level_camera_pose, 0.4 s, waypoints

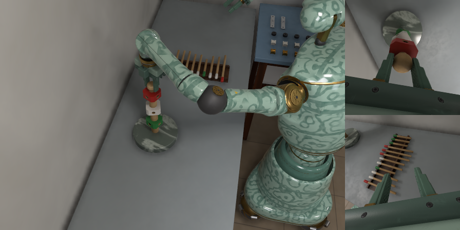R 268 967 1480, -74 62 -27, -34 0 94, 46. L -88 921 899, 0 100 0, 76 0 -65, 34. Base. Camera 1232, -1 77 63, 100 1 0
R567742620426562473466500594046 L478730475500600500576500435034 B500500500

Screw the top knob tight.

L478730475500600500520500402029
